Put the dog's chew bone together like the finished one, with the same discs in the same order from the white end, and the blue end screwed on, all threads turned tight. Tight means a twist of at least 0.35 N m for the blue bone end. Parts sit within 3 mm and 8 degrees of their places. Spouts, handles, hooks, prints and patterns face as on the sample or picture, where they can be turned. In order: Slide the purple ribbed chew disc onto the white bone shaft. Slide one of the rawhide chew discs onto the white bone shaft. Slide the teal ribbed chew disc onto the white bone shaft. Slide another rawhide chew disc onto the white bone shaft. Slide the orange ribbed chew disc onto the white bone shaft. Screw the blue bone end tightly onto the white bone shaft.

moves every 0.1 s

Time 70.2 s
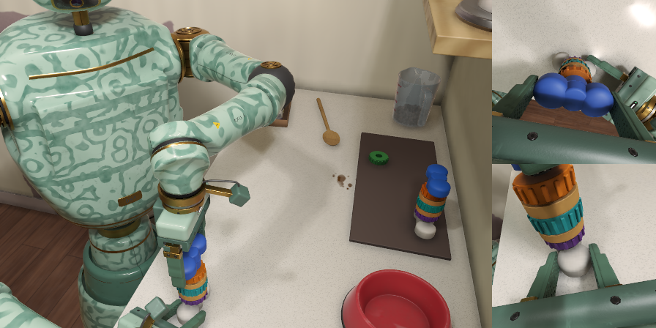C535 R475663368544542579587501451039e390626362 L477636373500600500465500406092e512588435

L500499501499562501500
L500499501499562500500
L499500500499561500500
L499500500499561500500
L499500501500561501500
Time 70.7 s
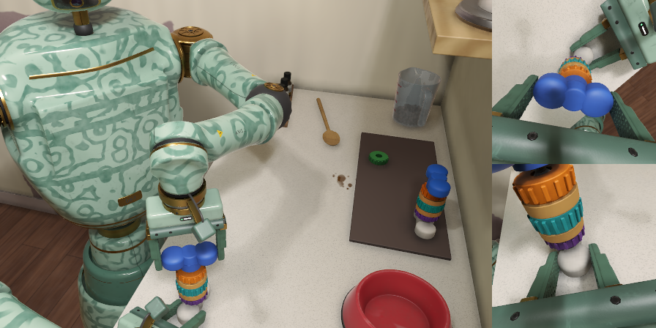C535 R475663368544542579587500451039e390626362 L477636373501600500400501491092e511598434

L499499501500561501500
L499499501500546501500
L499499501500522501514
hold
L500499501500500501500
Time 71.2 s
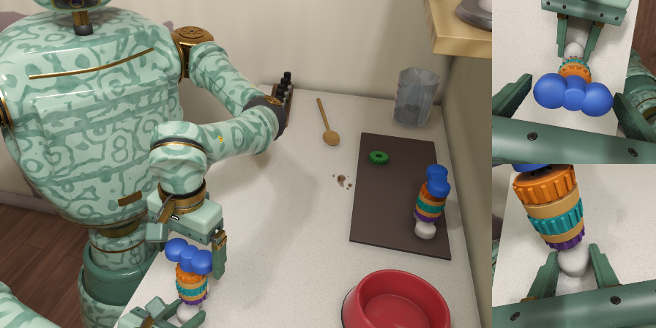C535 R475663368544542579587500451039e390626362 L477636373501600500415501553106e509603434

L500500500
hold
L499500501500484500500
L499499501500460500500
L500499501501444500500
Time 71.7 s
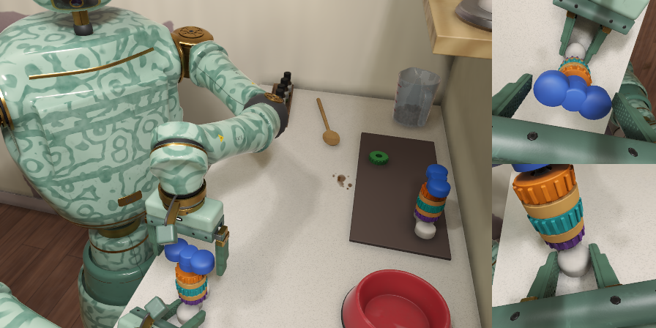C535 R475663368544542579587500451039e390626362 L477636373500600500408500538106e510601434

L500499501501439500500e505483502
L500499500501438500500
L500499500500439499500
L500499501500439499500
L500499501500439500500
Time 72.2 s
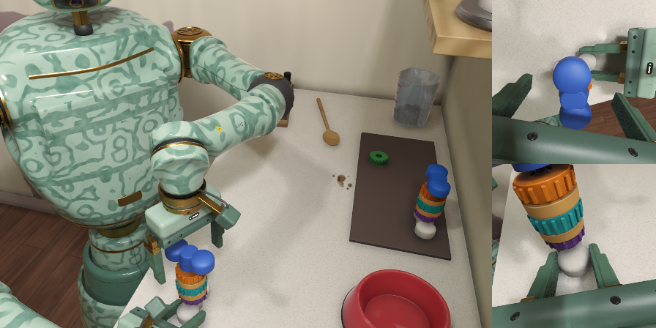C535 R475663368544542579587500451039e390626362 L477636373500600500432500426106e512591435

L500499501501438500500
L500499500501438500500
L499499500500439500500
L499499501500439500500
L500499501501439500500
